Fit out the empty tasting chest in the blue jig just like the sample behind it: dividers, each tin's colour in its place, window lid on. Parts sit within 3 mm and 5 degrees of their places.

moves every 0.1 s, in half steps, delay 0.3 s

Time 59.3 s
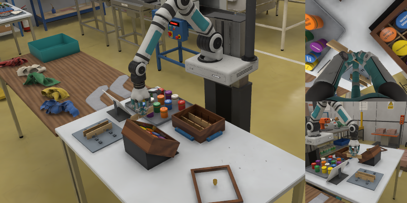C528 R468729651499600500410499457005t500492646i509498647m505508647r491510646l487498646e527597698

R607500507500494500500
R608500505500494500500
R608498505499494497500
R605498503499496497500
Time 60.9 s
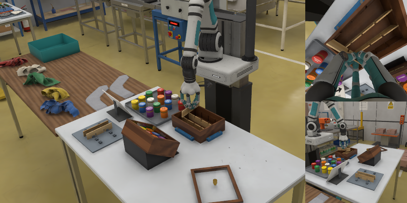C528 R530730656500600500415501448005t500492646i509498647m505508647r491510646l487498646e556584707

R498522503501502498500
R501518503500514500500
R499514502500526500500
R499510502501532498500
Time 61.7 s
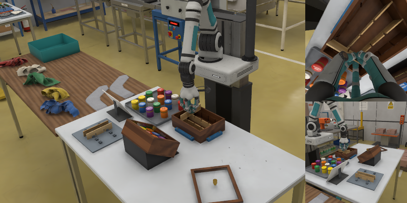C528 R530737656505600501408505462005t500492646i509498647m505508647r491510646l487498646e551587701

R498508503
R498504506
R496502507
R496500507
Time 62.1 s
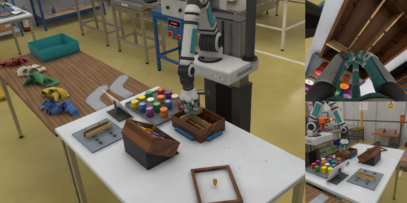C528 R530740655507600502405507471005t500492646i509498647m505507647r491510646l487498646e549588697

R497498508499500502500
R498500506498500503500
R502502504498500503500
R504502500
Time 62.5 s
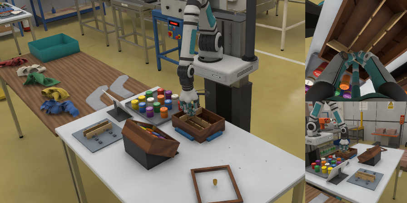C528 R530741656507600502405507470005t500492646i509497647m505507647r491510645l487498646e549588697

R503502499499500502500
R502500497
R504500498
R503500499
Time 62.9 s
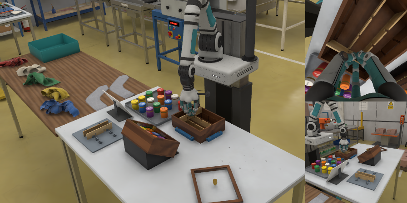C528 R530741656505600501405505470005t500492646i509498647m505507647r491510646l487498646e549588697

hold
R500500504
R497500508
R496500507
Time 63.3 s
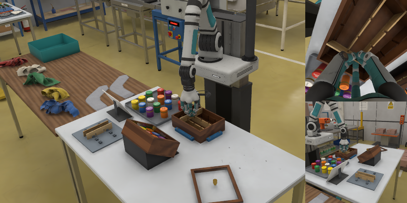C528 R530741655505600501405505470005t500492646i509498647m505508647r491510645l487498646e549589697

R497498505
hold
R502498501
hold
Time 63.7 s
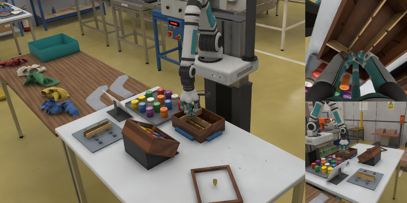C528 R530742656505600501405505470005t500492646i509498647m505507647r491510645l487498646e549589697

hold
hold
R501506503
R501514503
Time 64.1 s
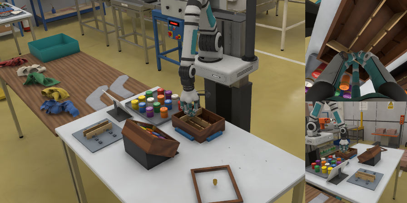C528 R530742656505600501405505470005t500492646i509498647m505507647r491510646l487498646e549589697

R499516502
R499516502498500499500
R501514503
R501512503t500512492r511487490
Rt500507495i488503491m493490491r508491493l513501493
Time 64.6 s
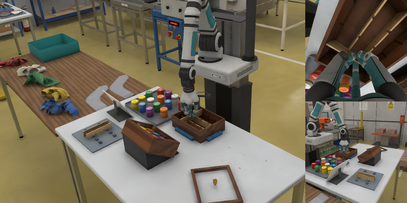C528 R530744656505600501405505470005t500492646i509498647m505507647r491510646l487498646e548590694

Rt500496499i500499497m500500497r502499498l502498498
Rt500489501i509497500m506508500r498505501l495496501
Rt500489501i509497500m506508500r498506501l494496501
Rt500490501m505508501r498506501l495496501
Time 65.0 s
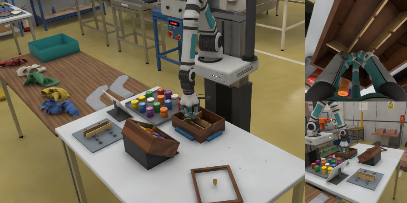C528 R530747656505600500405505470005t500492646i509497647m505508647r491510646l487498646e546591692

Rt500496500
Rr499501500l499499500
Rt500498501m502504502
hold
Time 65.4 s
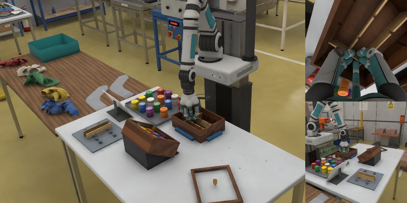C528 R530747656505600500405505470021t500481646i517494646m510514646r489515646l482494647e546591692

Rm502504502
Rm502505502
hold
R501498503t500496501i501500500m503506502
R499482502t500496502m503507503
R496462502t500496502m504507503
R482446503t500499501m501503501
R464440501t500502499m499498499
